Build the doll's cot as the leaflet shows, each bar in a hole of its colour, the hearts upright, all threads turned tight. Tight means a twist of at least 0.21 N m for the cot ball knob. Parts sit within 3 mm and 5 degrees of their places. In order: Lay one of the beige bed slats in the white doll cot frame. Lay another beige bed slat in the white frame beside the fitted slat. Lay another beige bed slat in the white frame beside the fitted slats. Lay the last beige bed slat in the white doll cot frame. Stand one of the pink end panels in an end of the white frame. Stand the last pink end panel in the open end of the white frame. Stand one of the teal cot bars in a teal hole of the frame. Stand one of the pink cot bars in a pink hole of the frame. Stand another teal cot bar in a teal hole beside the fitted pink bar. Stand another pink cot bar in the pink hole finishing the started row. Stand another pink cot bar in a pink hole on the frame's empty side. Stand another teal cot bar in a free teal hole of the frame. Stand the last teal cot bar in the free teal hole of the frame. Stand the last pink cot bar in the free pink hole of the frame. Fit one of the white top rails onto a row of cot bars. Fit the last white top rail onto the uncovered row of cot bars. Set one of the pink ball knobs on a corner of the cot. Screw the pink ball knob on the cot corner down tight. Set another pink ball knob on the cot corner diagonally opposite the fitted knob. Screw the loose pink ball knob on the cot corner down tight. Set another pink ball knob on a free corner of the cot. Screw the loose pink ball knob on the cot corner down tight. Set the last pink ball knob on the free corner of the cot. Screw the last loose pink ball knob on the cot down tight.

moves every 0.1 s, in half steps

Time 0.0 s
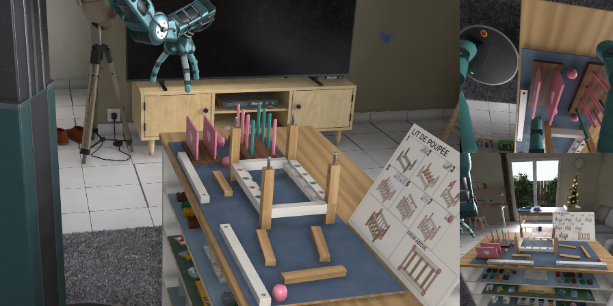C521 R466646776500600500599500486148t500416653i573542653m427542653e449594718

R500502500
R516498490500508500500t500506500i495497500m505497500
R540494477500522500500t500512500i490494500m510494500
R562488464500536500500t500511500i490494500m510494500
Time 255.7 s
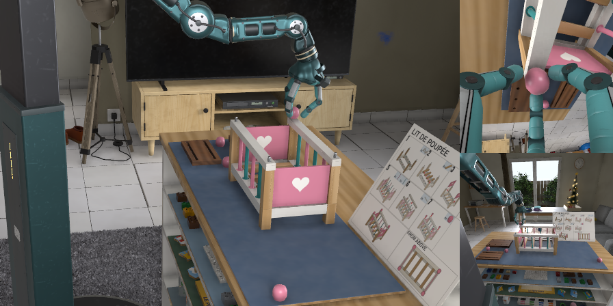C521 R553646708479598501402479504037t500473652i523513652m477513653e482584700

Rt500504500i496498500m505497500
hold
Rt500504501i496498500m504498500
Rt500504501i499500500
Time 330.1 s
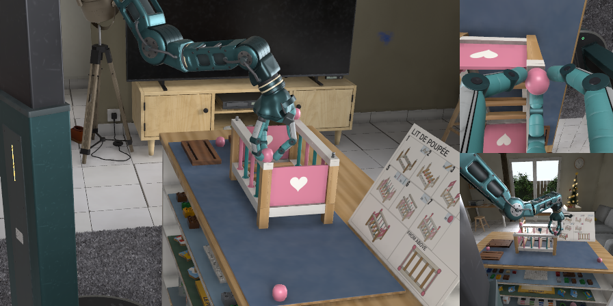C521 R529647626491600500402491516027t500478652i520512652m482510652e462594665

R500504498500404500500t500498500i502501500m499501500
R498504500500400500500m499500499
R498502500498400500500
R500502502500400500500
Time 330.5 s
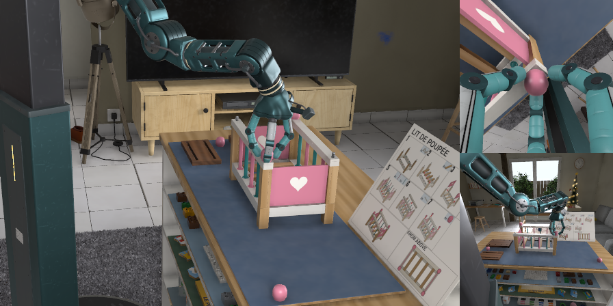C521 R529647626493599492417490446031t500476652i522513652m481511652e464590660

R500502502500400500500
R500502500498402500500
R500504500498402500500
R500502500498402502500
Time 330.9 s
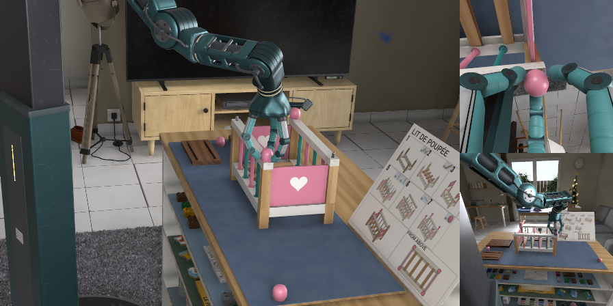C521 R529647626500599488475489404031t500476652i522513652m481511651e471582655

R500502500498402502500
R500502500498408500500t500499500m498501500
R500502500500442500500m497502500
hold
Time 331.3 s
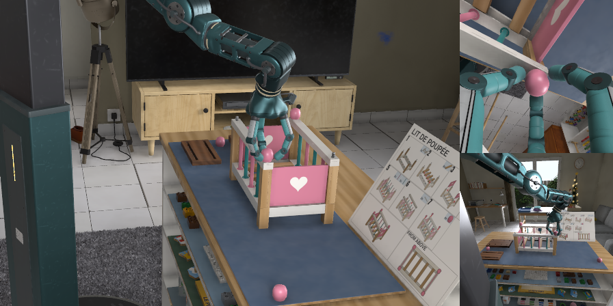C521 R529647626505599489528488405033t500476652i522513652m479512651e478570652

R502502500t500499500m498501500
R502502500500500500500t500498501m499501501
Ri501500500
hold
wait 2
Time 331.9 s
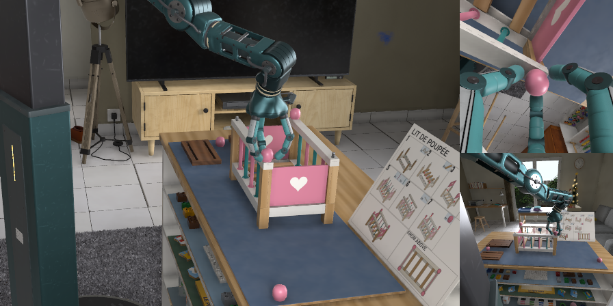C521 R529647626505599489528488405036t500474652i523513652m477513652e479569651

R502504500t500499500
hold
hold
Rt500502500i498499500m502499500
R502504498t500504500i496498500m504498500
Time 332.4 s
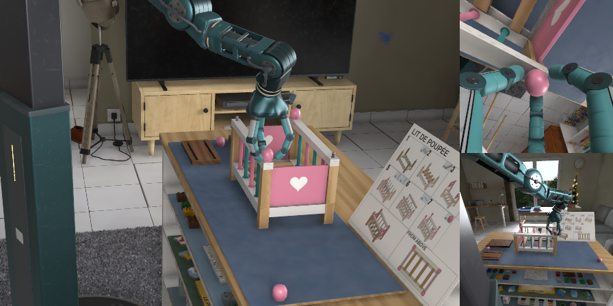C521 R529647626505599489528488405035t500475652i522513652m478513652e479569651

Rt500504500m504498500
Rt500504500i496498500m504498500
Rt500503499i496498498m504497498
Rt500511495i486492493m514492493
Rt500519491i477486486m524486486
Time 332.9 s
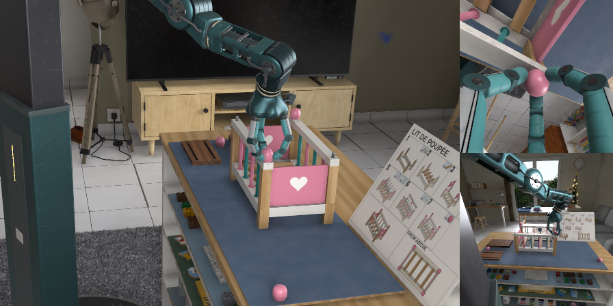C521 R529647626505599489528488405024t500479651i518510651m483510652e479569651

Rt500523488i473484482m528484481
R502502500500502500500
R504502501500516500500m526485482
R504502501500534500500t500520489i474485483m526485483
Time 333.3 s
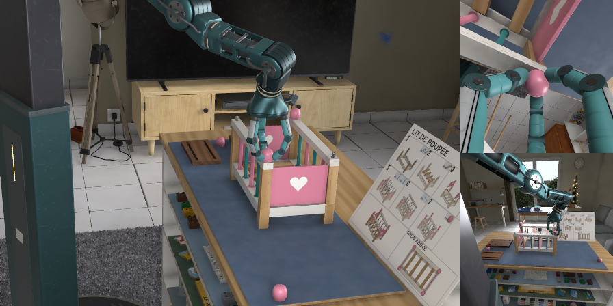C521 R529648626504599489520488403023t500480651i517510651m483510651e479570651

R504502501500548498500i475485484
R504502501500558498500
R504502499502562498500
R504502499502562498500
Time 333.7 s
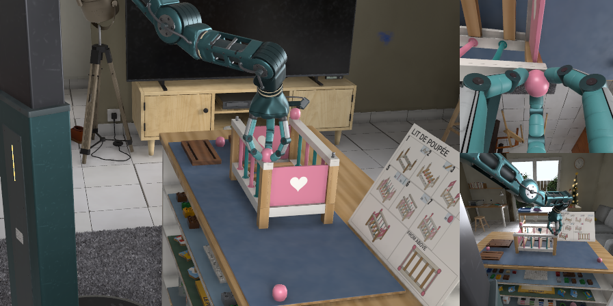C521 R529648626500599489477489403023t500480651i517510651m483510651e473578654

R504502499502562498500
R504502499502562498500
R504502499502562498500
R504502499502562500500
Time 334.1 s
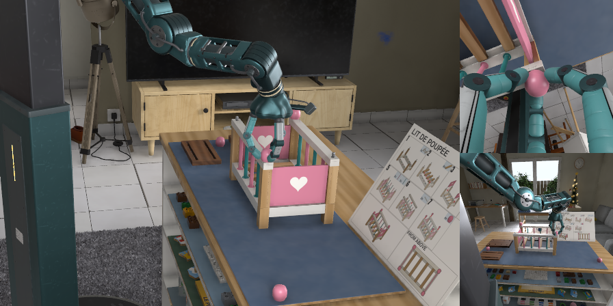C521 R529648626496600491436491423023t500480651i517510651m483510651e468585657

R504502499500564500500
R504502499500564498500
R504502499500564498500
R502502500502564498500
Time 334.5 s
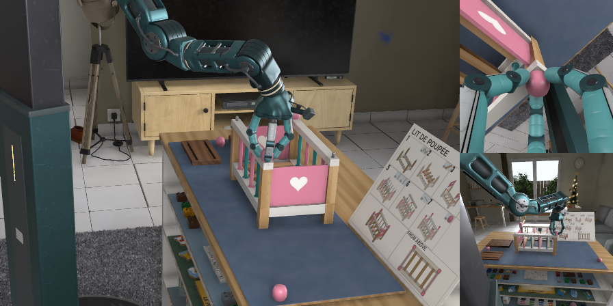C521 R530647626493600495409492460023t500483650i518510651m481511652e464590660

R500502500502566500500
R498502500500564500500t500517492i474485483m528484481
R500502500500564500500
R500504500502564498500
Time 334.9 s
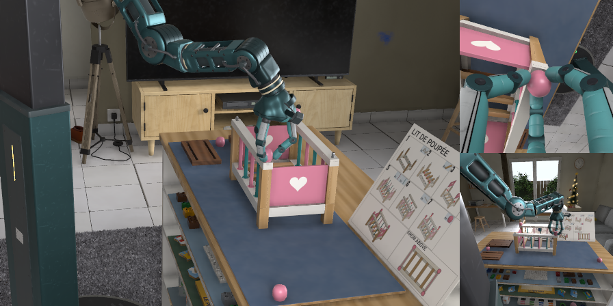C521 R530647626493600499400493506022t500484650i519511652m482511652e462594664

R498504498502564500500t500514493i474486484m526485483
R496504501502560500500t500511494i475487485m526486484
R498504502500538500500t500509495i477489487m525487485
Ri478489487m524488486
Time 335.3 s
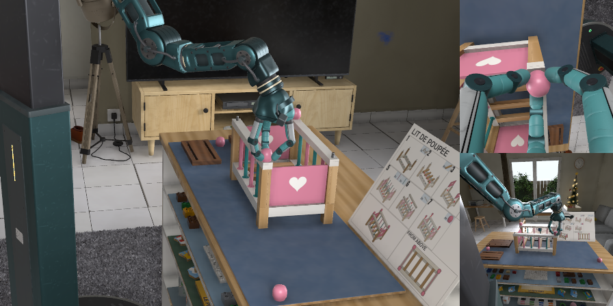C521 R529647625494600502408493537023t500483650i518510652m481511652e461595666

R502504502500504500500t500513494i476488486m526487484
Rt500515493i474487484m528486483
Ri473487483m528486482
R500504500500502502500i473487483m528486482
